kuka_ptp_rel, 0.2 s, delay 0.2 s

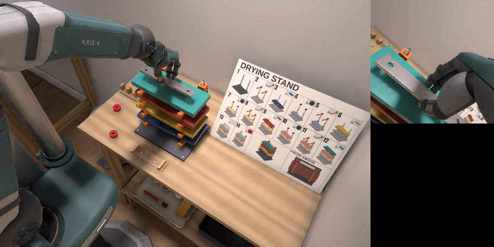R joints -89 10 114 19 0, 50 524 281, 0 -1 -100, 1 100 -1, 20, tips 16 29 124, 24 63 125, 7 63 125. Torso joints 608. Base. Camera 445 31 874, -34 51 -79, 83 56 1

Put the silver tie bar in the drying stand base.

PTP_REL {A1 -0.05, A2 4.19, A3 -6.21, A4 2.00, A5 0.04}
GRIP(4.5)
